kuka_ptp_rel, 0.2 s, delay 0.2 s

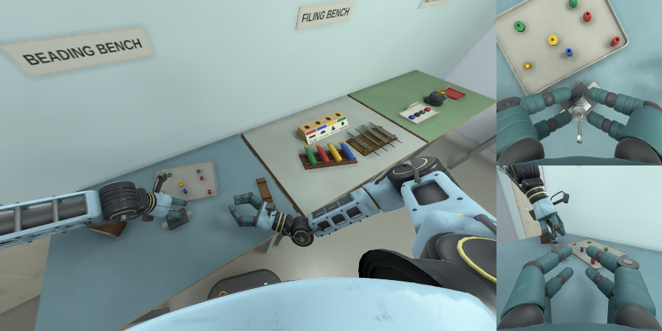R joints 61 50 -129 116 -94 -52 -127, 360 -24 98, 56 83 0, 83 -56 -1, 18, tips 19 -17 132, 19 17 131, -19 17 131, -19 -17 131. L joints 96 64 -124 129 -125 51 -39, 415 187 76, 33 -17 -93, -46 -89 0, 18, tips 19 17 109, 19 -17 109, -19 -17 109, -19 18 109. Torso joints 704. Base. Camera 126 -16 617, 59 -13 -79, -21 -98 0

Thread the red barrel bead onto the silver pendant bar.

R: PTP_REL {A1 -0.02, A2 -0.05, A3 0.00, A4 -0.11, A5 -0.03, A6 -0.02, A7 0.10}
R: GRIP(19.1)
L: PTP_REL {A1 2.48, A2 -1.09, A3 2.86, A4 0.81, A5 3.87, A6 3.09, A7 1.06}
